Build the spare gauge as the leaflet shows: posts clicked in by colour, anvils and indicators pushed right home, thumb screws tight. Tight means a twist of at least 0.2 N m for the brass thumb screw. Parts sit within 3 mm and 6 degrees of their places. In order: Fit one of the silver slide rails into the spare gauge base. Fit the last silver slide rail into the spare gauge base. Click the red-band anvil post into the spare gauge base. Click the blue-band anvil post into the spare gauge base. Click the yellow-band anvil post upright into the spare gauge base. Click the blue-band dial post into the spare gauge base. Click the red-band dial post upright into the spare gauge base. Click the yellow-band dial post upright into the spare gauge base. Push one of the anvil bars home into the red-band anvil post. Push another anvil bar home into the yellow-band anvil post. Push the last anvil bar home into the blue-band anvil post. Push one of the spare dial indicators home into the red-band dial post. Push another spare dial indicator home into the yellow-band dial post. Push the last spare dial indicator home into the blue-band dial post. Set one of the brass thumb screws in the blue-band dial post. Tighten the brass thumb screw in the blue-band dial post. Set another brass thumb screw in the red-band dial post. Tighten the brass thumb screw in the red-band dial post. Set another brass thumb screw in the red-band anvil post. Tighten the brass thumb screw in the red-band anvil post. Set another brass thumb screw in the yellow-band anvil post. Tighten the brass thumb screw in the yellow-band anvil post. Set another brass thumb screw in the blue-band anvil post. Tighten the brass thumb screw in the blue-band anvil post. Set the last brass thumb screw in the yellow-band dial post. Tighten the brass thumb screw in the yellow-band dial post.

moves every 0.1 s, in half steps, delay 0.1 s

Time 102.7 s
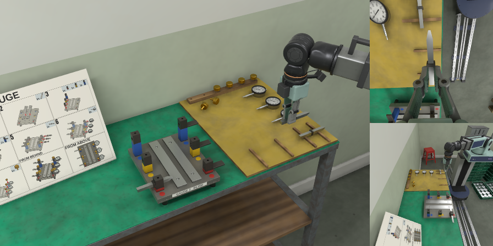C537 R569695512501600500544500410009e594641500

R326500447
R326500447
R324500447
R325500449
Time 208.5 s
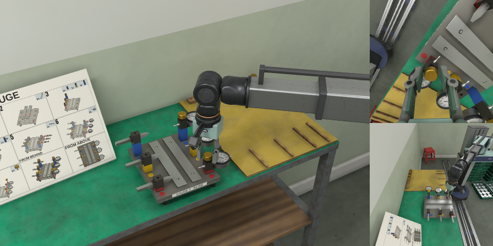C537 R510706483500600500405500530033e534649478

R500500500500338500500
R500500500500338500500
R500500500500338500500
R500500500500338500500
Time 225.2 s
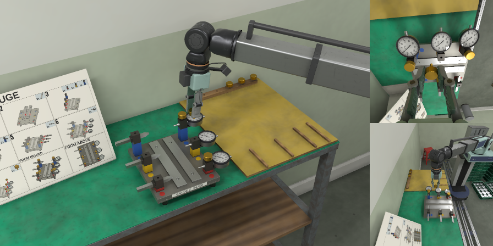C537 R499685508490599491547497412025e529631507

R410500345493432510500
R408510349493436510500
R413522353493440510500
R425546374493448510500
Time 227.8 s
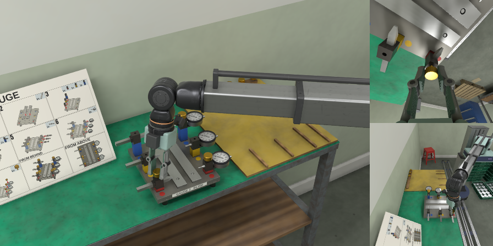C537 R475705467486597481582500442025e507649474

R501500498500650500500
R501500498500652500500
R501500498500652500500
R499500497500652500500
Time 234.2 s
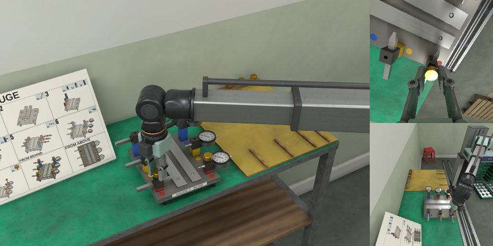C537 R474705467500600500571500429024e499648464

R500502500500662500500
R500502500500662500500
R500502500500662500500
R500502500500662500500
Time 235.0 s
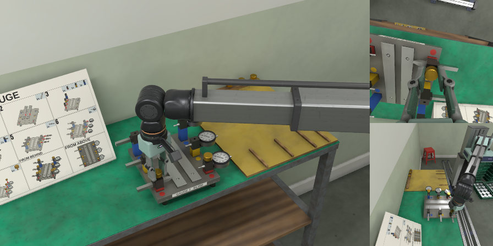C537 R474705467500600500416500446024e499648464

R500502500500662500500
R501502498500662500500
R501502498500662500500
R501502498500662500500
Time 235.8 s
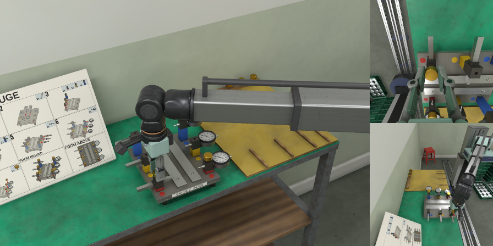C537 R474705467500600500465500594024e499649464

R500500500500526500500
hold
hold
hold
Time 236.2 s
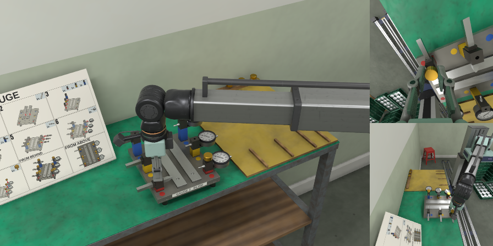C537 R474705467500600500493500600024e499649464

R500500500500486500510
R500500500500466500509
R500500500500424500500
R501500498500386500500
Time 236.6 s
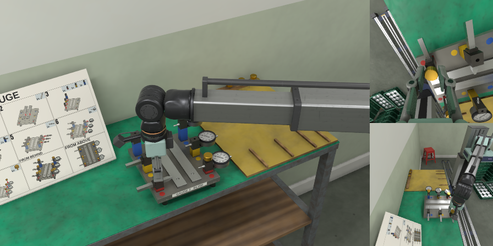C537 R474705467500600500483500599033e499649464

R501500498500358500500
R500500500500344500500
R500500500500340500500
R500500500500338500500
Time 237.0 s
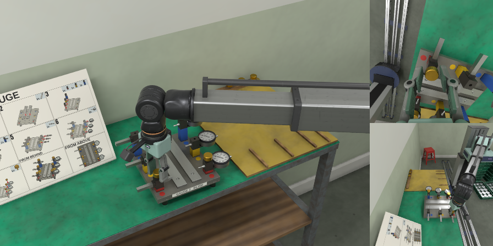C537 R474705466500600500420500560033e499649464

R500500500500338500500
R500500500500338500500
R500500500500338500500
R500500500500338500500
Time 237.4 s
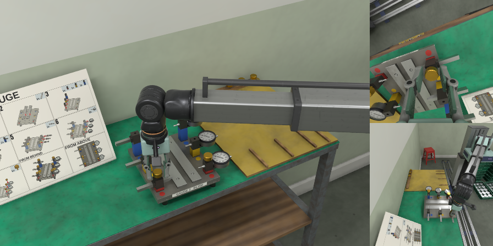C537 R474705467500600500403500475033e499649464

R500500500500338500500
R500500500500338500500
R500500500500338500500
R500500500500338500500
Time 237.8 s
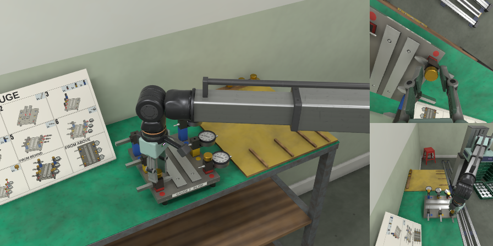C537 R474705467500600500459500409033e499649464

R500500500500338500500
R500500500500338500500
R500500500500338500500
R500500500500338500500
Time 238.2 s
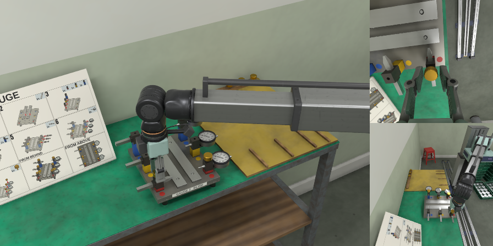C537 R474705467500600500545500411033e499649464

R500500500500338500500
R500500500500338500500
R500500500500338500500
R500500500500338500500
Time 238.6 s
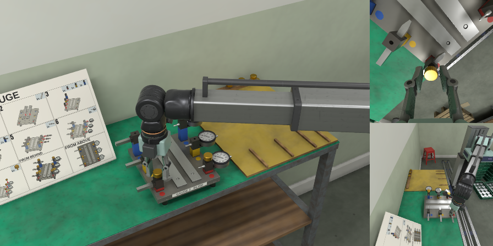C537 R474705467500600500598500479033e499649464

R500500500500338500500
R500500500500338500500
R500500500500338500500
R500500500500350500467
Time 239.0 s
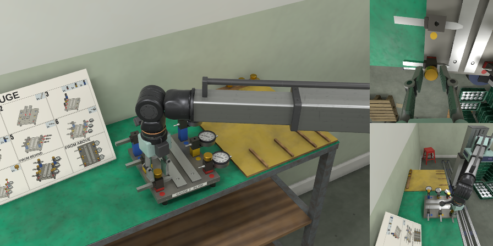C537 R474705467500600500577500563033e499649464

hold
R500500500499470502500
R500502500499548502500
R498502499500606500500
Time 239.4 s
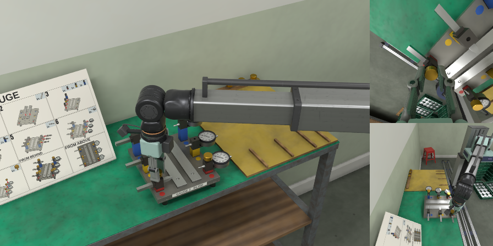C537 R475705467500600500538500593025e499649464

R498502499500642500500
R498502499500656500500
R500502500500660500500
R500502500500662500500
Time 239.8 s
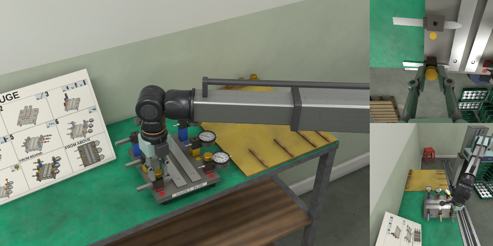C537 R474705467500600500590500543024e499649464

R500502500500662500500
R500502500500662500500
R500502500500662500500
R500502500500662500500
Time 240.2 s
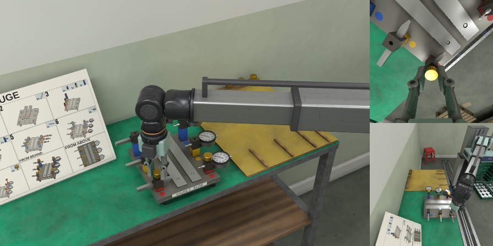C537 R474705466500600500590500456024e499649464

R500502500500662500500
R500502500500662500500
R502502501500662500500
R502502501500662500500
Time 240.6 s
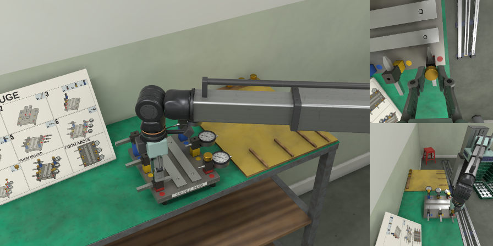C537 R474705467500600500522500403024e499649464

R503502499500662500500
R501502498500662500500
R501502498500662500500
R501502498500662500500
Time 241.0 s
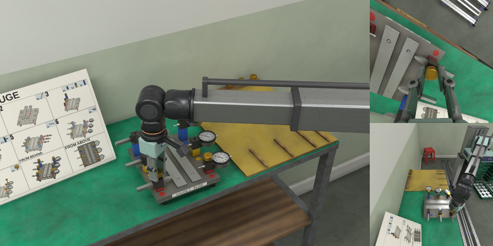C537 R474705467500600500438500422024e499649464

R501502498500662500500
R501502498500662500500
R501502498500662500500
R501502498500662500500
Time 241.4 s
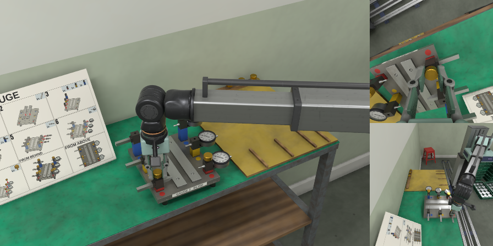C537 R474705467500600500400500499024e499649464

R501502498500662500500
R499502497500662500500
R499502497500662500500
R499502497500654500500
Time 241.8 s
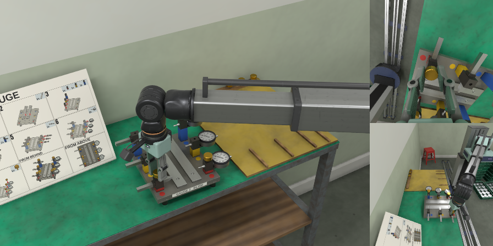C537 R474706467500600500437500578024e499649464

R498502499500614500500
hold
hold
hold
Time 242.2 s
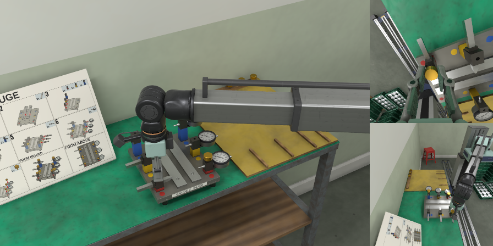C537 R474706467500600500491500600024e499649464

hold
hold
R498500499500486500510
R498500499500468500509
R498500499500426500500
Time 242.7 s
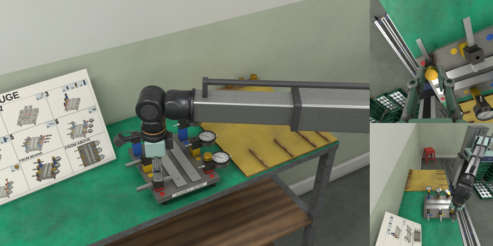C537 R474706467500600500492500600026e499649464

R502500501500386500500
R502500501500356500500
R500500500500344500500
R500500500500340500500
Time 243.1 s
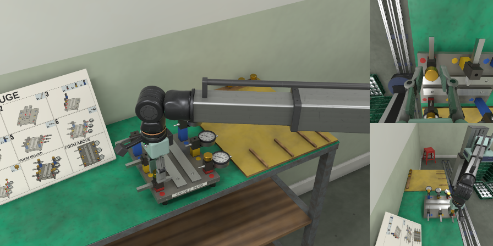C537 R474706467500600500444500583033e499649464

R500500500500338500500
R500500500500338500500
R500500500500338500500
R500500500500338500500
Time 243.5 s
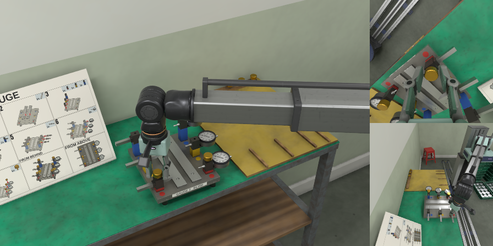C537 R474706467500600500400500509033e499649464

R500500500500338500500
R500500500500338500500
R500500500500338500500
R500500500501338498500
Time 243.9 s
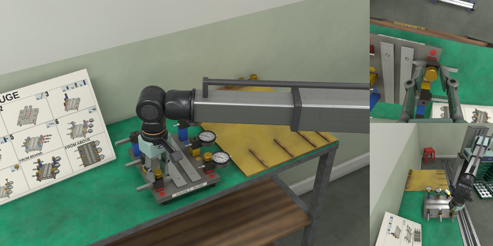C537 R474706467500600500431500428033e499649464

R500500500501338498500
R500500500500338500500
R500500500500338500500
R500500500500338500500
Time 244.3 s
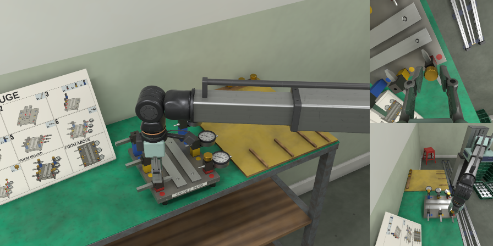C537 R474706467500600500513500401033e499649464

R500500500500338500500
R500500500500338500500
R500500500500338500500
R500500500500338500500
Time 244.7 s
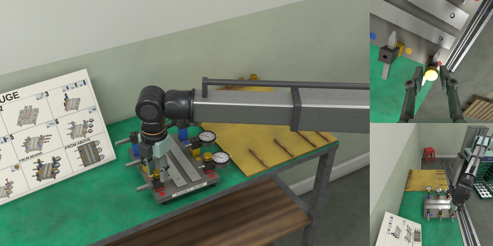C537 R474706467500600500586500448033e499649464

R500500500500338500500
R500500500500338500500
R500500500500338500500
R500500500500338500500
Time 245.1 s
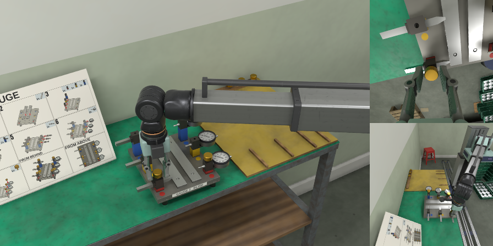C537 R474706467500600500594500534033e499649464

R500500500500350500467
hold
R500500500500470500500
R500500500499548502500
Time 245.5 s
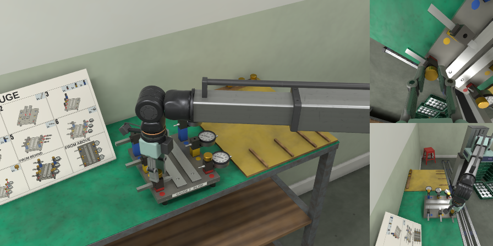C537 R474706467500600500539500592025e499649464

R500500500499606502500
R500500500500642500500
R500500500500656500500
R500500500500660500500
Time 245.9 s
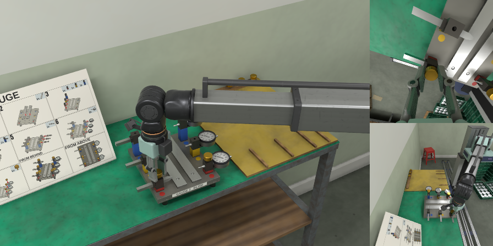C537 R474706467500600500572500570024e499649464

R500500500500662500500
R500500500500662500500
R500500500500662500500
R500500500500662500500
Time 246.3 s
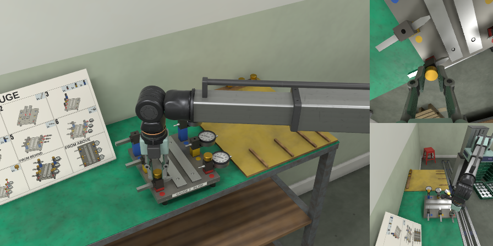C537 R474706467500600500599500488024e499649464

R500500500500662500500
R500500500500662500500
R500500500500662500500
R500500500500662500500
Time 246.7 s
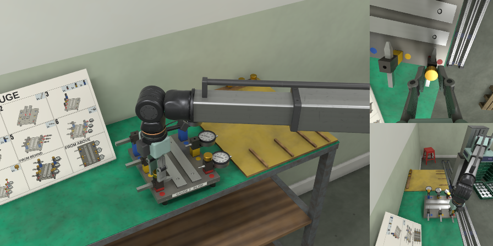C537 R474706467500600500553500415024e499649464

R500500500500662500500
R500500500500662500500
R501500498500662500500
R501500498500662500500
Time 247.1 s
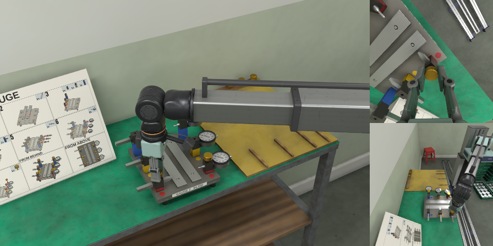C537 R474706467500600500467500406024e499649464

R501500498500662500500
R501500498500662500500
R500500500500662500500
R500500500500662500500
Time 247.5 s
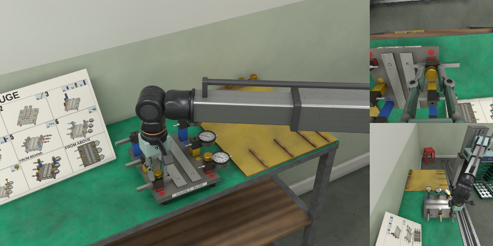C537 R474706467500600500406500466024e499649464

R500500500500662500500
R501500498500662500500
R501500498500662500500
R501500498500662500500
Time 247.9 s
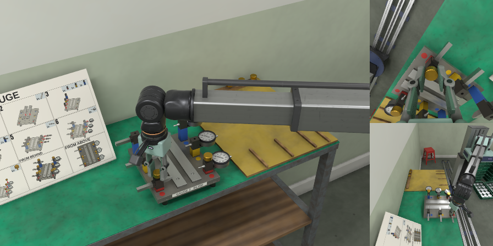C537 R474706467500600500415500552024e499649464

R500500500500654500500
R500500500500614500500
hold
hold
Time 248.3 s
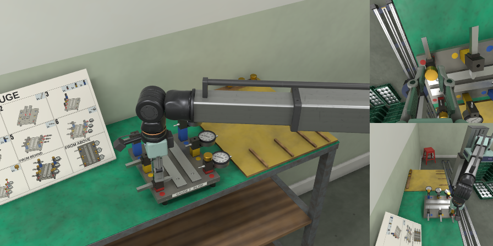C537 R474706467500600500482500598024e499649464

hold
R500500500500502500500
hold
hold
R500500500500486500510
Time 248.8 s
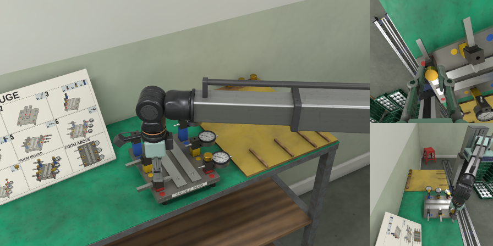C537 R474706467500600500493500600024e499649464

R500500500500466500508
R500500500500426500500
R500500500500386500500
R500500500500358500500
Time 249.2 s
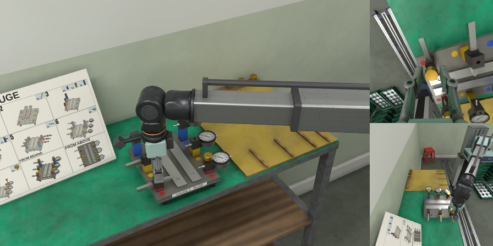C537 R474706467500600500478500597032e499649464

R500500500500344500500
R500500500500340500500
R500500500500338500500
R500500500500338500500
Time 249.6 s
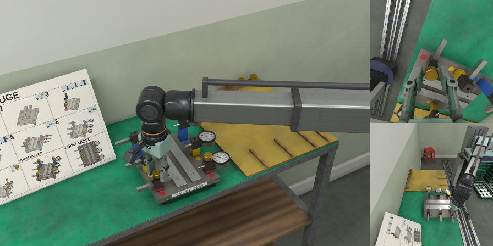C537 R474706467500600500414500551032e499649464

R500500500500338500500
R500500500500338500500
R500500500500338500500
R500500500500338500500
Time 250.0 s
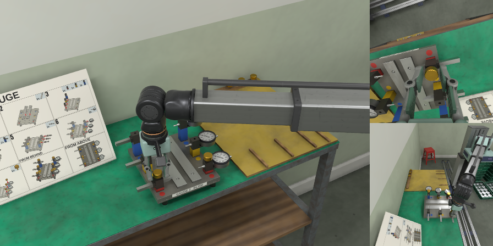C537 R474706467500600500406500465032e499649464

R500500500500338500500
R500500500500338500500
R500500500500338500500
R500500500500338500500
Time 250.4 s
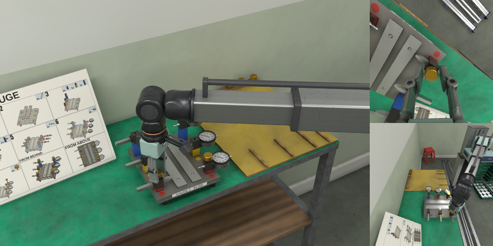C537 R474706467500600500469500405032e499649464

R500500500500338500500
R500500500500338500500
R500500500502338501500
R500500500502338501500
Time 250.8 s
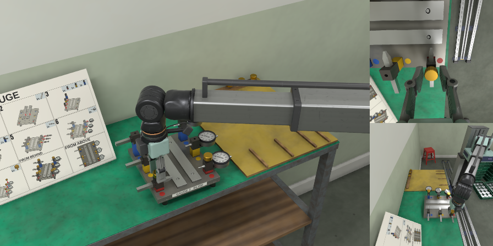C537 R474706467500600500555500416032e499649464

R500500500500338500500
R500500500500338500500
R500500500500338500500
R500500500500338500500
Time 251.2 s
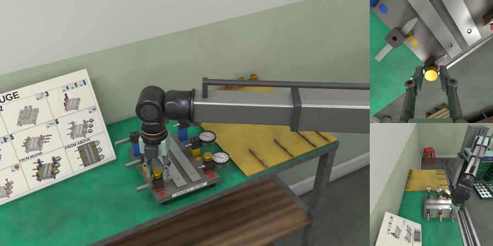C537 R474706467500600500600500490032e499649464

R500500500500338500500
R500500500500338500500
R500500500500348500467
R500500500500402500500
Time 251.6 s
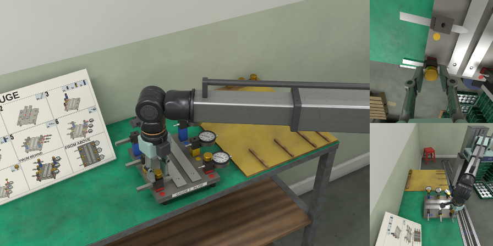C537 R474706467500600500570500572032e499649464

R500500500500468500500
R500500500500546500500
R500500500500602500500
R500500500500636500500
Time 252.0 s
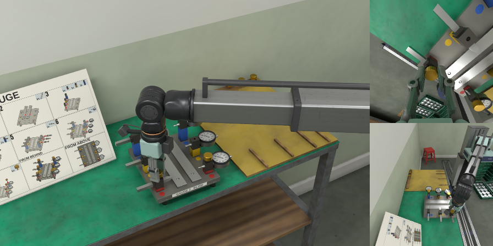C537 R474706467500600500542500591024e499649464

R500500500500648500500
R500500500500652500500
R500500500500652500500
R500500500500654500500
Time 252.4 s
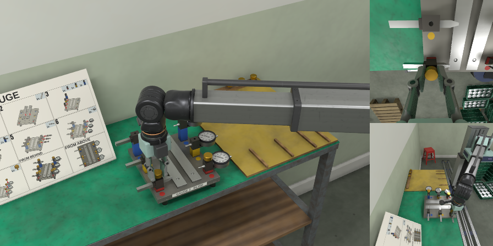C537 R474706467500600500593500536024e499649464

R500500500500654500500
R500500500500654500500
R500500500500654500500
R500500500500654500500
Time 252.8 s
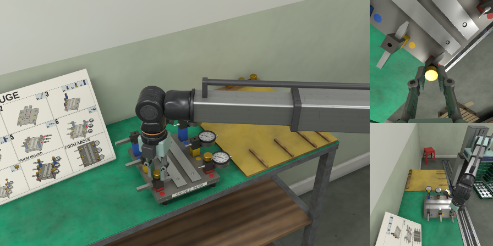C537 R474706467500600500589500454024e499649464

R500500500500654500500
R500500500500654500500
R500500500500652500500
R500500500500652500500
